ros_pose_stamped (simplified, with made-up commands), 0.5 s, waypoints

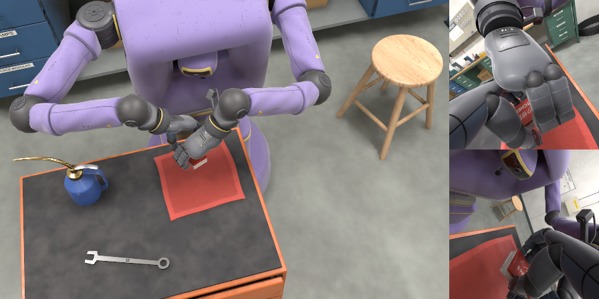R 471 -94 938, 34 14 -93, -37 93 0, 37, tips 17 10 105, 26 62 106, 7 62 106. L 501 -86 926, -11 -5 -99, -37 93 -1, 54, tips 17 -5 105, 26 -75 106, 7 -75 106. Camera 1178 -136 1955, -55 10 -83, 25 97 -4
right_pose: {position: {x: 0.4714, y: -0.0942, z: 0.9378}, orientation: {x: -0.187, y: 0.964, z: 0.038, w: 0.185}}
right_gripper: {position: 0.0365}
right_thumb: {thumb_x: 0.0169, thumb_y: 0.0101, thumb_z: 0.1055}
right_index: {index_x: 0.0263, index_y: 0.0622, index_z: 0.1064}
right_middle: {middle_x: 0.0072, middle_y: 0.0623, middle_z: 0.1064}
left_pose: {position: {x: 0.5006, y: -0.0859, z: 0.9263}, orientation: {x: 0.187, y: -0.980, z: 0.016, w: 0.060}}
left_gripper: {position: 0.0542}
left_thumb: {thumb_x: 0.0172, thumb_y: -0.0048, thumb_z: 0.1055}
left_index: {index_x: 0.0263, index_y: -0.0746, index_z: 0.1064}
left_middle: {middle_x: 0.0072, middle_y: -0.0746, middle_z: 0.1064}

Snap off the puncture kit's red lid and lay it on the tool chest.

right_pose: {position: {x: 0.4714, y: -0.0942, z: 0.9379}, orientation: {x: -0.187, y: 0.964, z: 0.037, w: 0.185}}
right_gripper: {position: 0.0215}
right_thumb: {thumb_x: 0.0169, thumb_y: 0.0291, thumb_z: 0.1025}
right_index: {index_x: 0.0263, index_y: 0.0487, index_z: 0.1024}
right_middle: {middle_x: 0.0072, middle_y: 0.0547, middle_z: 0.1044}
left_pose: {position: {x: 0.5007, y: -0.0859, z: 0.9263}, orientation: {x: 0.187, y: -0.980, z: 0.016, w: 0.060}}
left_gripper: {position: 0.0366}
left_thumb: {thumb_x: 0.0172, thumb_y: -0.0128, thumb_z: 0.1055}
left_index: {index_x: 0.0263, index_y: -0.0650, index_z: 0.1065}
left_middle: {middle_x: 0.0072, middle_y: -0.0650, middle_z: 0.1065}
